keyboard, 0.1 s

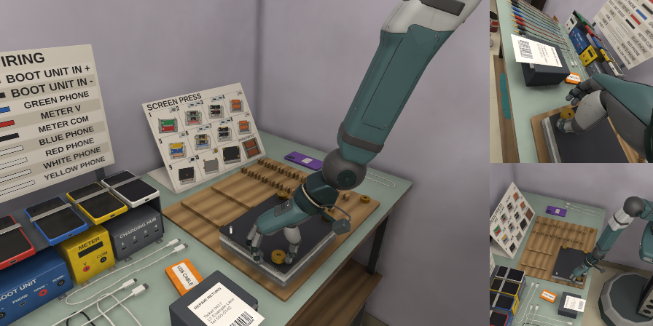R 64 476 500, 0 100 2, -100 0 10, 41, tips 15 18 124, 24 74 126, 6 74 125. Base. Camera 563, 0 46 89, 100 -1 0

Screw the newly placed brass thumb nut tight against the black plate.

> a7 s2 x11
